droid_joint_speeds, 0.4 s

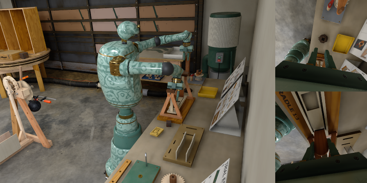R joints 93 5 -111 87 132 -116 46, 401 -69 138, -11 -42 -90, 96 -28 1, 40. L joints 95 60 -79 83 134 -127 -37, 500 410 306, 0 0 -100, 96 -28 0, 24. Torso joints 406. Base. Camera 438 -1552 872, -19 89 -41, 98 17 -7

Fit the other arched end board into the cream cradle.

[-0.05, 0.02, 0.01, -0.01, -0.06, 0.04, -0.02, 0.73, 0.00, 0.00, 0.00, 0.00, 0.00, 0.00, 0.00, 0.78, 0.000, 0.000, 0.000, 0.000]
